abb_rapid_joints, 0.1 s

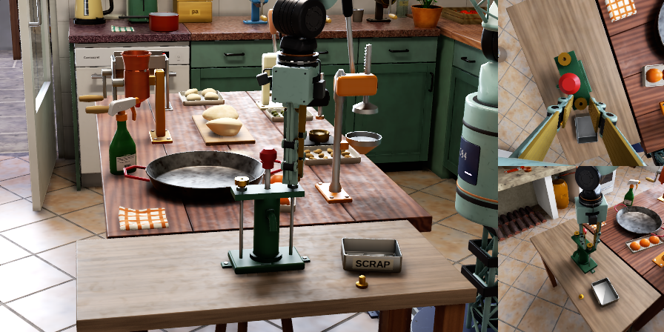R joints -31 44 91 0 45 58, 763 433 982, 0 0 -100, -46 -89 0, 42. Torso joints 160. Camera 1190 2127 1562, -18 -93 -31, -98 18 1
MoveAbsJ [-30.7,44.3,90.7,-0.3,44.8,58.1], vmax, fine, tool0;
g_MoveTo 41.9;
Set_torso [160.2];

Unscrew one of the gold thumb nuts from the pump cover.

MoveAbsJ [-30.7,44.4,90.7,-0.3,44.8,73.9], vmax, fine, tool0;
g_MoveTo 12.0;
